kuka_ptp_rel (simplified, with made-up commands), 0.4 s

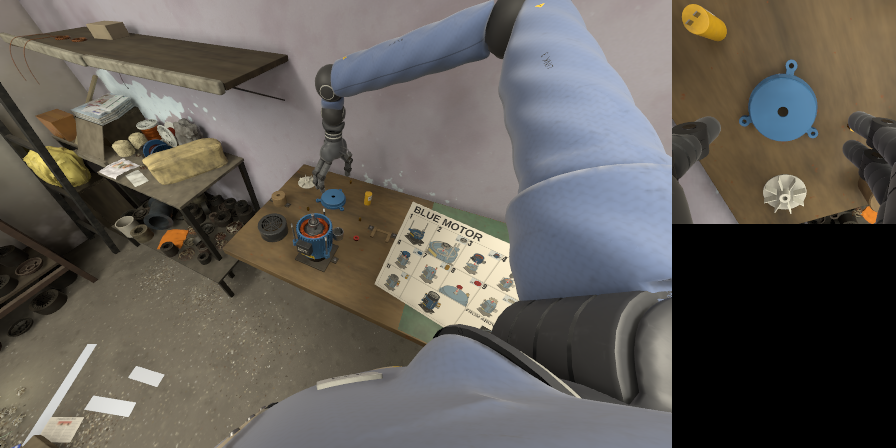R joints 110 35 -125 93 -66 15 35, 834 -276 125, -1 0 -100, -35 94 1, 122, tips 0 -73 177, 15 71 178, -15 71 178. Torso joints 750. Base. Head -20 49. Camera 132 -33 712, 61 -22 -76, -34 -94 0

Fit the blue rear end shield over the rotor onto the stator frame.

PTP_REL {A1 -1.88, A2 -0.35, A3 -0.70, A4 -1.18, A5 1.62, A6 -1.04, A7 -0.50}
SET_torso({t1 -0.9})
